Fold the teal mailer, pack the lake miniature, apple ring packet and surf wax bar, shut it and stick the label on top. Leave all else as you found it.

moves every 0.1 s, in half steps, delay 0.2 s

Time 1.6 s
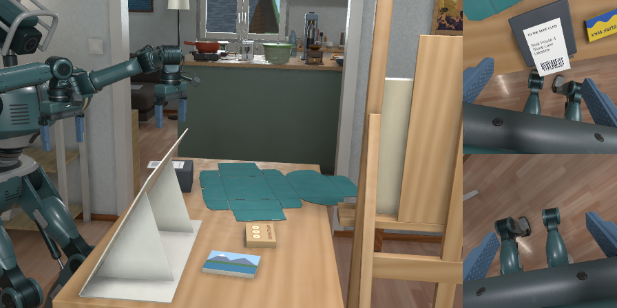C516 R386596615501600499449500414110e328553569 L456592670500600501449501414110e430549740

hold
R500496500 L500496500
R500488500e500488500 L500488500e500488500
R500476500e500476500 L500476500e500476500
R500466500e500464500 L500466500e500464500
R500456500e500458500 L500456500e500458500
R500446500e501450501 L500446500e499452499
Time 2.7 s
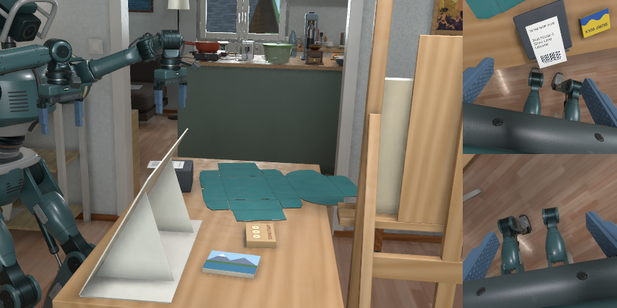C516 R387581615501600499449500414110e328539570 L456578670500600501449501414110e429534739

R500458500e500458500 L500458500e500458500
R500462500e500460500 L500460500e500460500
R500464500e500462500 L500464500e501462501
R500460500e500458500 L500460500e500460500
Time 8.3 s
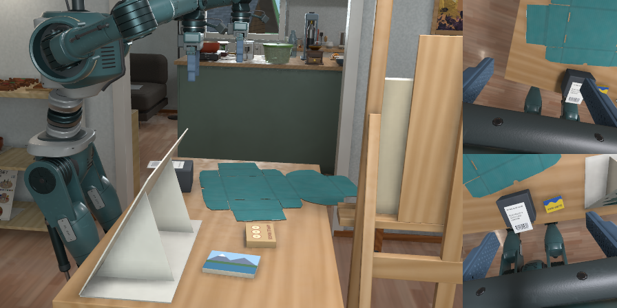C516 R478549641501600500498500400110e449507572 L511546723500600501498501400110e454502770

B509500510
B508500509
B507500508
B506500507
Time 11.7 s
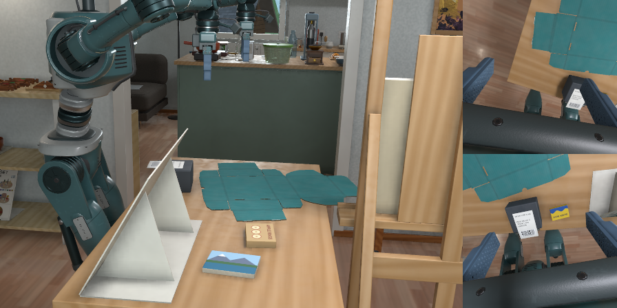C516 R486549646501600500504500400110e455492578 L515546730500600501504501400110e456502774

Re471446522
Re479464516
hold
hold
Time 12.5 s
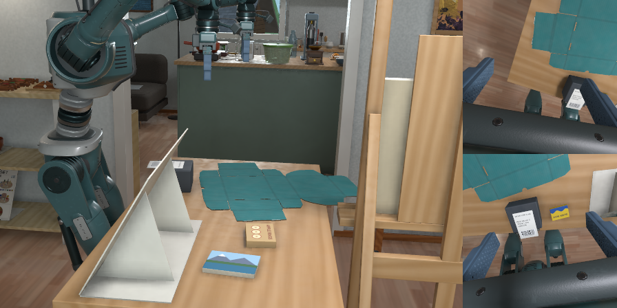C516 R486549646501600500504500400110e449481582 L515546730500600501504501400110e456502774

R557594510503496500460e547544523 L510598457497496500460
R553592508503496500464e547548526 L506594459496496499465
R551590510503496500500e545550526 L505594460
R554594510503496500500 L506596459497498500500
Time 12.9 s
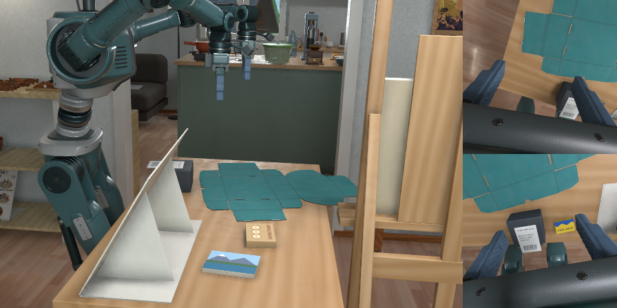C516 R497568648500600502506502400077e461492587 L516566721500600499507499400075e461511771

R554594510503496500500e543574519 L507598457497496500500
R554594510504496498500e540582519 L507598457496496499500
R554592510504496498500e535576524 L507596457496496499500
R554592510504496498500e532570536 L506596459496496499500
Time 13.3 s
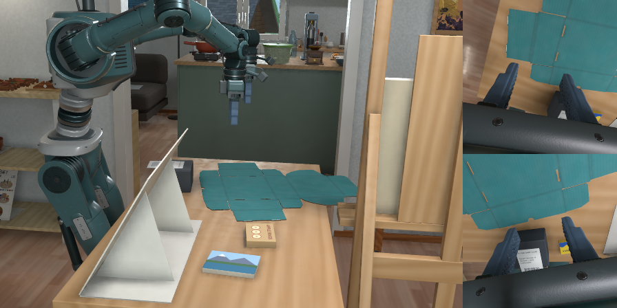C516 R509588650499600504509504400055e470506592 L517586712500600496509496400054e466520766

R554590510503496500500 L506596459496496499500
R554592510503496500500 L507596457496496499500
R551586510504498498500 L507590460497496500500e513548457
R533554506 L504558476
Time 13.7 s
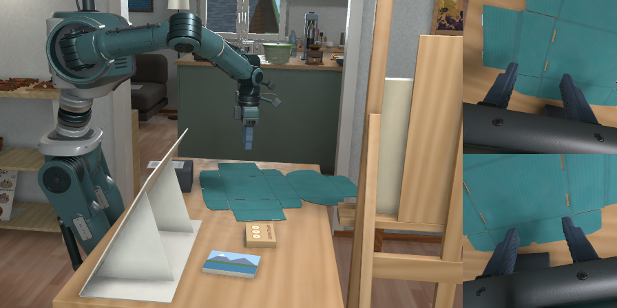C516 R520607652499600506512506401055e476522600 L519606704501600494512494401054e469532758

R513518504501500499500
R501498501 L500498500499500499500
hold
R501502499
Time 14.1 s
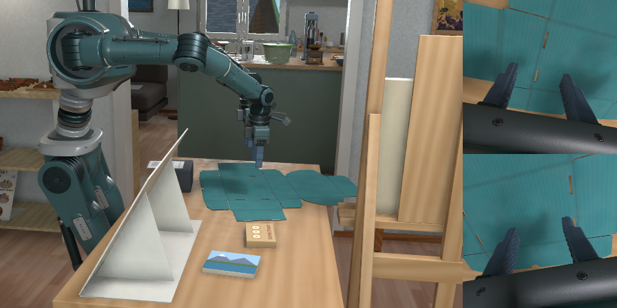C516 R526616653499600508513508401055e477528604 L519616699501600493513493401054e470535755

R500510500e501510501 L500510500e500510500
R499526501e500526503 L500526500e500524500
R500542500e501540501 L500544500e500540500
R501546499e500546500 L500548500e500546500
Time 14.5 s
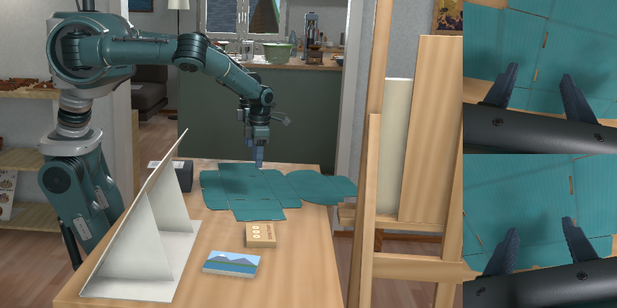C516 R526618653499600508513508401055e477530604 L519617699501600492513492401054e470538755

R500540500e500544500 L500542500e499544501
R500526500e500530500 L500526500e499530501
R500512500
hold
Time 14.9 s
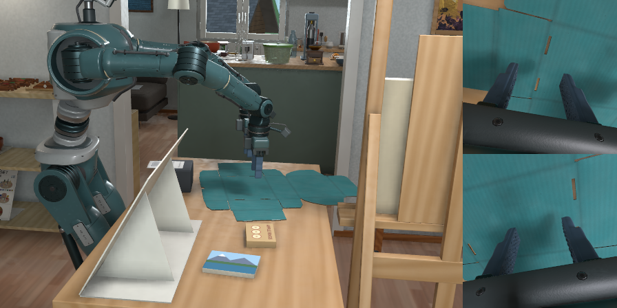C516 R526627653499600508513508401055e477539604 L520627699501600492513492401054e470546755

hold
hold
R501530496 L497536494
R504558493 L494566489
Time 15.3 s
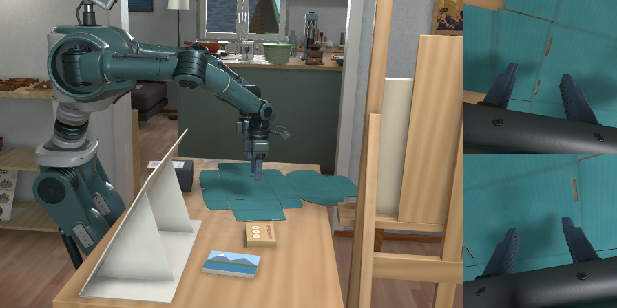C516 R526627653499600508513508401055e477539604 L520627699501600492513492401054e470546755

R504564493 L494570489
R503548497 L498550496
R500536500e499536504 L499538499
R497530503e499536501 L499532504
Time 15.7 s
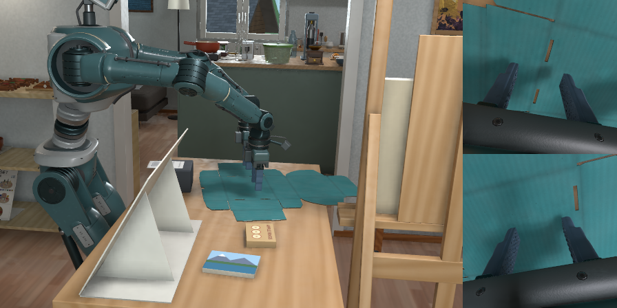C516 R526637652499600508513508401055e477547606 L519638698501600492513492401054e470554751

R492518523500502500500e497520511 L499518524500504500500e496502516
R484514546500506500500e504508528 L497508547500508500500e492492534
R478514564501508501500e505504538 L496510565500508500500
R474514569503508503500 L496510568500508500500
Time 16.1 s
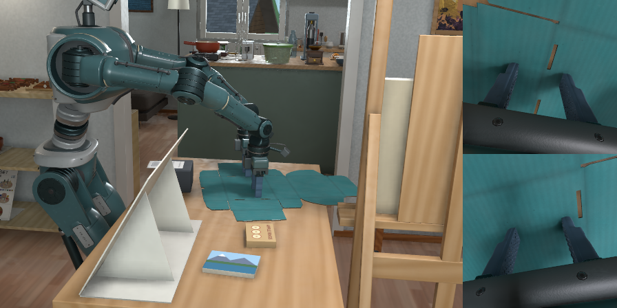C516 R526641653500600507512507401055e477550606 L518642698501600492512492401053e470556751

R474514569504508504500 L495510569500508500500
R475514567506508503500 L493510568501510501500
R474514569504508501500 L493510568501510501500
R476508563506508503500 L493504562500508500500
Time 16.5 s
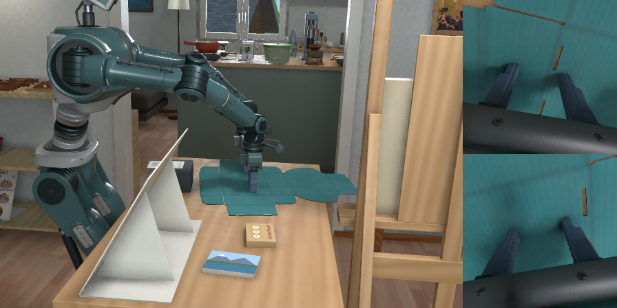C516 R522641666500600505506505400056e478550616 L517642712501600492505492400053e467554763

R486478539506506503500 L500474544
R503446503 L509442522e494464521
R530440460 L530438515e502464504
R545462432 L545460526500502500500
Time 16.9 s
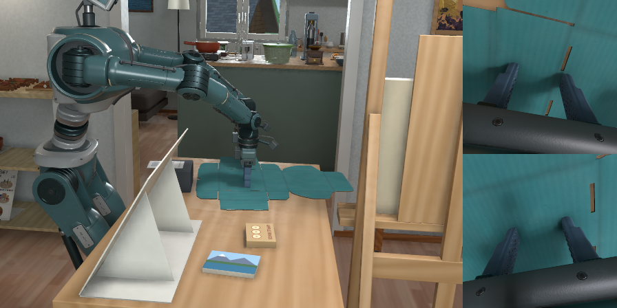C516 R519638675500600506501506400055e478547619 L517639723500600492501492400054e464551770

R554484422 L555484535
R561486418 L559486537
R560488416 L556488537
R557490419 L555488535
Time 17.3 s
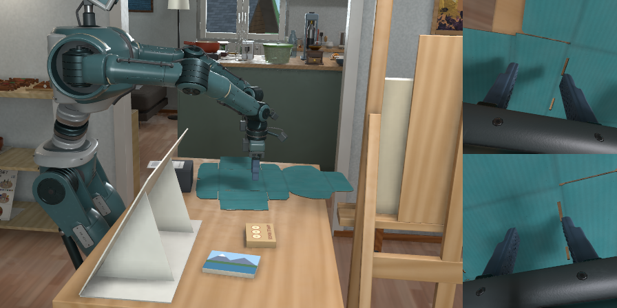C516 R529630662500600508501508400055e478546611 L526632728500600492500492400054e466550766

R534494450 L535494522
R512498481 L514498508
L501500501
hold
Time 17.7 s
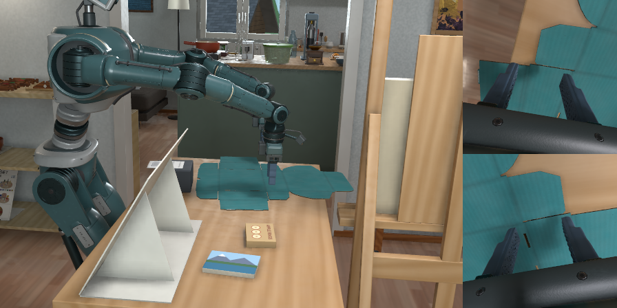C516 R538629648500600508501508400055e477548608 L535630734500600492500492400054e468551761

hold
hold
R507524493 L504524490500498500500
R512546484500498500500 L506548479
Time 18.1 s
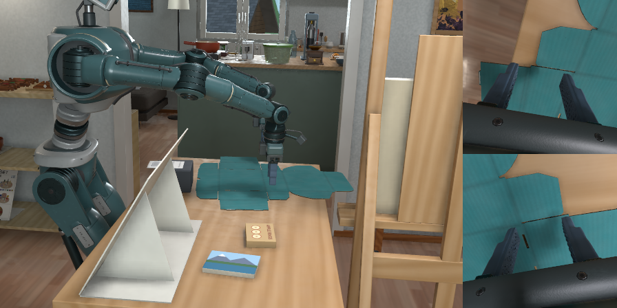C516 R538629649500600508501508400055e477548609 L535630734500600492500492400054e468551761

R512560481 L506560473500498500500
R512552484500496500500 L506552479500496500500
R507542493 L504542487
R501530501 L501530493
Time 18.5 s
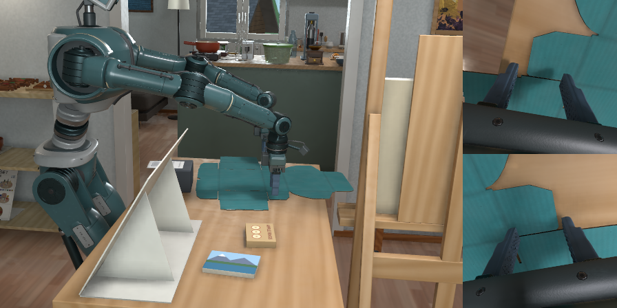C516 R540639645499600508503508400055e476556613 L537640730500600492502492400054e469558754

R500518514 L501518484
R498514526 L501508476
R499514527 L502508474
R498512526
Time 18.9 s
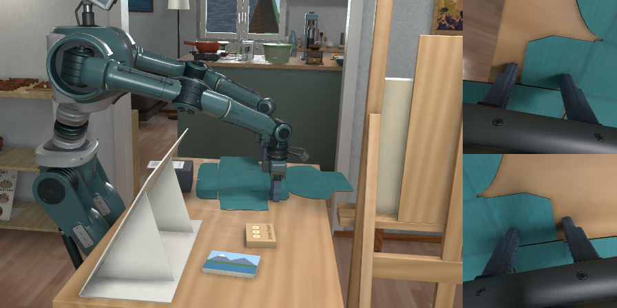C516 R541641645500600505502505400057e476559618 L537643728501600493503493400055e469561749

hold
hold
R496502516 L500500492
R496492516 L500492492
R496482518 L500482489e505482510
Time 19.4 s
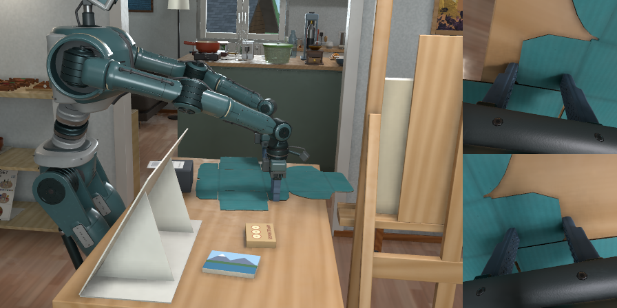C516 R541641647500600505502505400056e476560619 L537643726500600494503494400055e470561748

R498472517 L500474486
R498466520510500501500 L499466480492502500500
R498462526516500501500 L499462475486502500500
R497458533520500499500 L501458467482500499500
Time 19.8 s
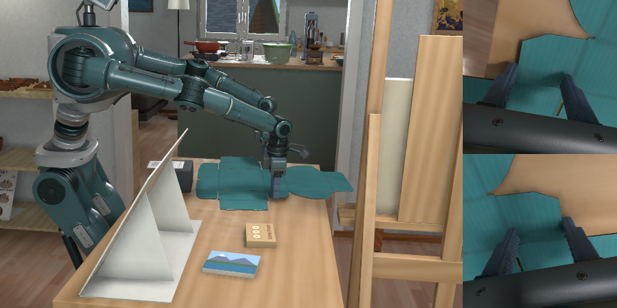C516 R541638648500600506503506400056e477556616 L537640727500600494503494400055e470557751

R497458538523498499500 L500458459477500498500
R496464548526498502500 L500462450473502499500
R497470555528498502500e500490492 L500468445470502499500
R496480562531500502500 L500480439467502499500
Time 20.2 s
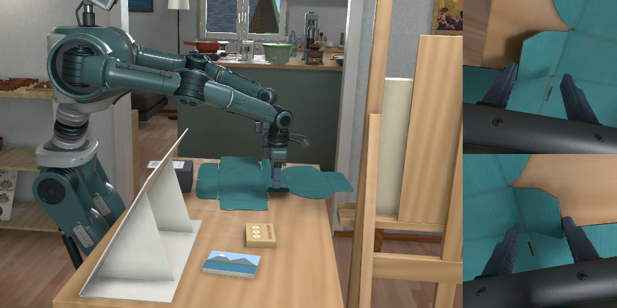C516 R541629651500599517502517401056e477551610 L537631723501599483503483401055e469554756

R496492565533500503500 L501492438467502499500
R496510565533498503500 L501508438469502501500
R496524562530498503500 L501522438470500502500
R496538554527500503500 L501536443472500501500
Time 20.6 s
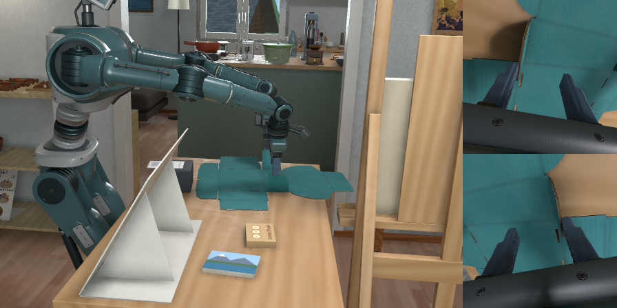C516 R540621662500593536502536407054e477551610 L537623712502594465502465406053e469555757

R497548547526500502500 L502546455475500501500
R497528544525500499500 L502526458474500498500
R495526531520500499500 L498526468479500499500
R499522518513500501500 L501522482487500499500
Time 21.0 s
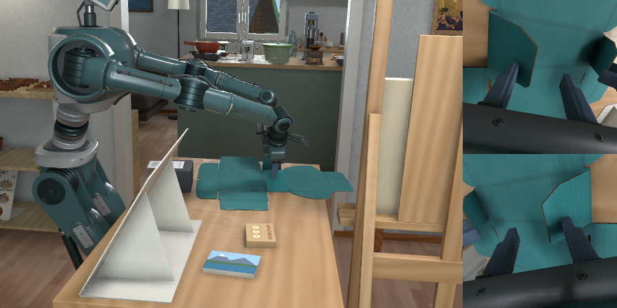C516 R540628673498585552502552415055e476560613 L538629701501585448502448415054e468563752

L501512493
hold
R499494501499500499500 L499494501e503488506
R500460497493500499500 L499460504506500500500
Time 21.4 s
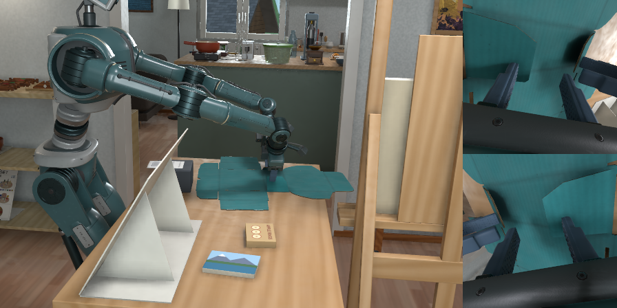C516 R540631676498581559502559419055e475563616 L538633698502581441502441419054e468566750

R500422492487500499500 L497422509513500501500
R490410482484500499500 L488410516517500500500
R472432474483500500500 L471430525518500501500
R449464460480500501500 L447462535518500501500
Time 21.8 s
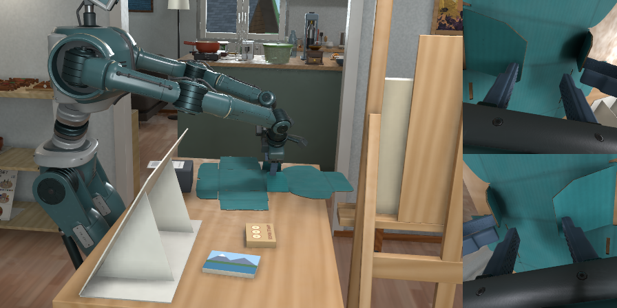C516 R539620675499584554503554416055e477553609 L537622699502584446502446416054e468556757

R428486451480500501500e488440423 L428486544520500502500e467458579
R415500444480500501500e481444424 L414502551520500502500e463464577
R411504443480498501500e477448431 L410506552520500502500e458468573
R411506443480498501500 L408508554518502501500e458470565
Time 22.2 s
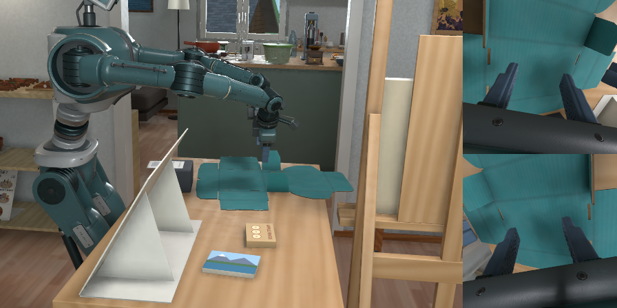C516 R528614666499591541502541409055e474541594 L525615707502591459503459409054e463548772

R411506443480500501500 L408508554520502499500e454474561
R411506443480500501500 L408508554521502501500e455480554
R412510444480498501500 L411512551520500502500e457484548
R419528451480498503500 L421528546520500502500
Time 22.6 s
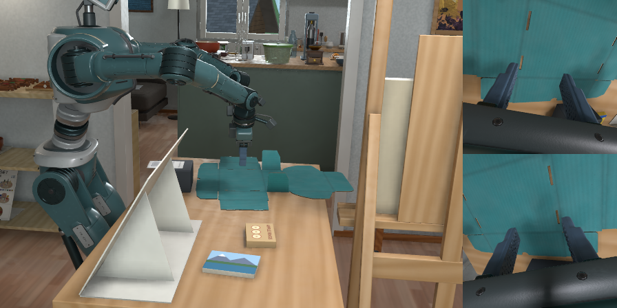C516 R510615654500596528502528404055e469531582 L506616718502596472502472404054e453542785

R434544462482500502500e491508483 L433544536520500502500
R448568473480500501500e504530498 L450568524520500502500
R460582481480500501500e515548514 L462582514518500501500
R479556494e512536514 L480558506
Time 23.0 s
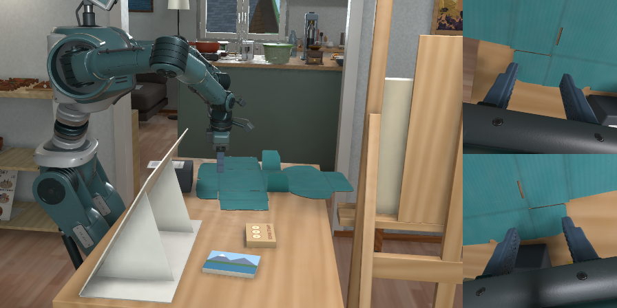C516 R494621645500599515502515401055e466532578 L491623727501599486503486401054e448543790

R493522499e504516504 L492524503
hold
hold
R500534500500498500500 L501534499501500501500
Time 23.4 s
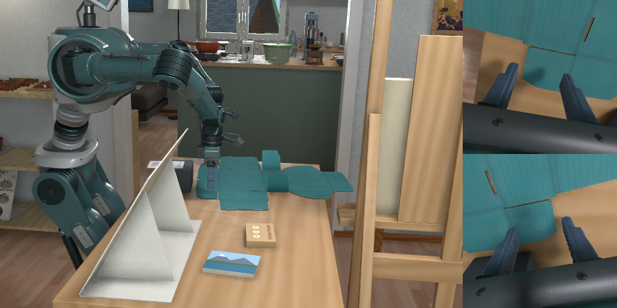C516 R490631644500600508502508400055e468536580 L487633728501600492503492400054e449545789

R500562500e507546510 L501560499
R500564500e502558504 L500564497e507526493
R502540504 L501542496
R500520514 L501520484
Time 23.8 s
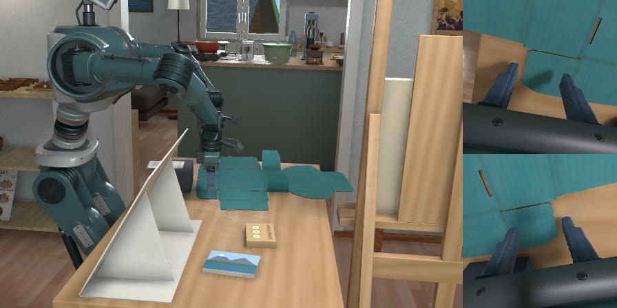C516 R490639643499600508503508400055e469544581 L487641728500600492503492400054e451550787

R499510524 L499512475
R498500526 L499504472
R498490523 L498494476
R499480510 L498482484
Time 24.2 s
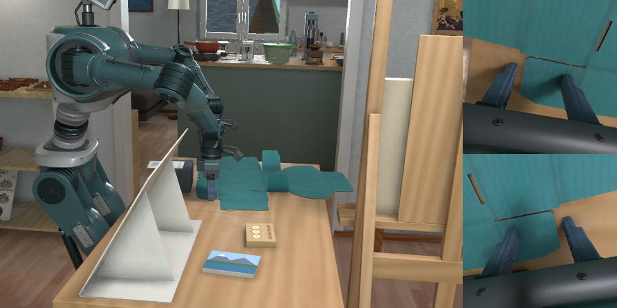C516 R491642646500600506503505400055e470545584 L487643726500600495503495400055e454550784

R499470513 L500472483493500499500
R500464517510500501500 L501464482490500499500
R501460523516500501500 L502460477484500499500
R499456530520500499500 L502456469479500499500
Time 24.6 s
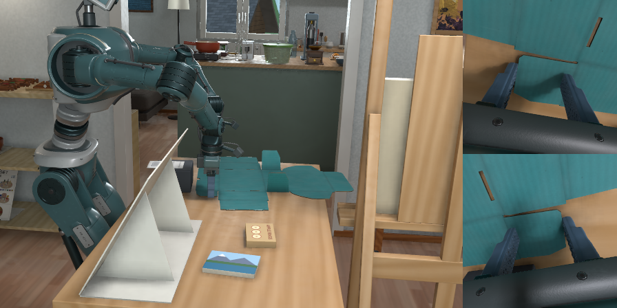C516 R491639646500600506503506400056e470544583 L487641725500600495503495400056e453549785

R500456538523498499500 L500458462476502499500
R498462545527498501500 L500460453473502499500e490492510
R499470551530498501500 L501468446470502499500e492496509
R499478559530500501500 L503478439466500498500
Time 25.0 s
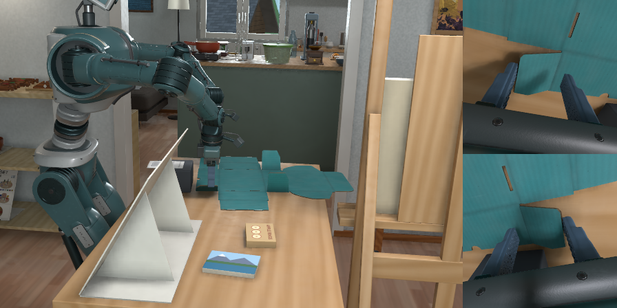C516 R490629650500599516503516401057e467540578 L487631721500599484503484401056e450546788

R498490564531500502500 L502490436466500498500
R498506564528498502500 L502508436467500499500
R497522558524498504500 L501522438469502501500
R499536554518500504500 L501536446469502501500
